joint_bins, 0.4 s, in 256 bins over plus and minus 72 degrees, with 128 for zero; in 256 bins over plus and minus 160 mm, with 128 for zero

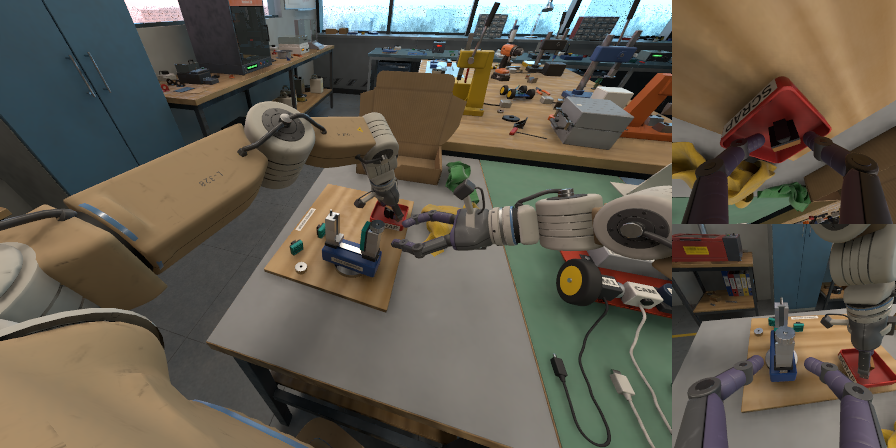R joints 88 4 -84 63 -41 27 155, 462 136 166, -7 87 -50, 100 8 0, 46, tips 0 -32 145, 0 31 147. L joints 98 10 -122 41 -48 10 14, 663 244 46, 48 -3 -88, 41 89 20, 43, tips 0 30 146, 0 -30 146. Torso joints 443. Base. Head 34 41. Camera 98 48 500, 62 42 -66, 57 -82 0

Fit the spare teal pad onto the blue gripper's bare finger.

128 128 128 128 128 128 128 94 128 128 128 128 128 128 144 129 127 133 115 139 118 88 128 128 128 128 128 129 128 128 128 128 128 128
